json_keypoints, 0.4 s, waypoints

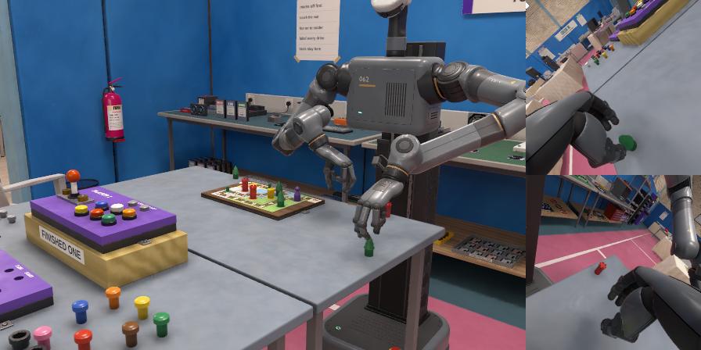R 334 -27 94, -1 1 -100, -20 98 1, 33, tips 16 22 124, 26 72 124, 6 72 125, -13 40 67. L 555 201 68, 2 -1 -100, -99 17 -2, 34, tips 16 -22 124, 26 -72 125, 6 -72 125, -13 -40 67. Base. Camera 1618 741 511, -74 -62 -25, -64 77 0
{"right": {"points": [334.7, -28.9, 213.8, 339.2, -53.2, 93.5, 328.6, -1.6, 94.2], "thumb": [16.4, 22.4, 123.6], "index": [25.8, 71.6, 124.3], "middle": [5.6, 71.5, 124.5], "ring": [-13.1, 40.5, 66.8]}, "left": {"points": [552.0, 202.0, 187.7, 527.8, 205.2, 67.1, 581.4, 196.1, 68.3], "thumb": [16.3, -21.6, 123.7], "index": [25.9, -72.5, 124.7], "middle": [5.6, -72.4, 124.6], "ring": [-13.1, -40.3, 66.6]}, "base": [0.0, 0.0, 0.000]}

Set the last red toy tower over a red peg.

{"right": {"points": [251.1, 98.8, 192.9, 260.9, 76.1, 72.5, 240.1, 125.0, 73.3], "thumb": [16.2, 22.5, 123.6], "index": [26.2, 72.2, 124.3], "middle": [5.6, 72.3, 124.5], "ring": [-13.3, 40.4, 66.2]}, "left": {"points": [551.9, 202.0, 187.5, 527.9, 205.1, 66.9, 581.0, 196.1, 68.2], "thumb": [16.4, -21.5, 123.7], "index": [25.4, -72.6, 124.7], "middle": [5.6, -72.4, 124.5], "ring": [-13.2, -40.2, 66.7]}}
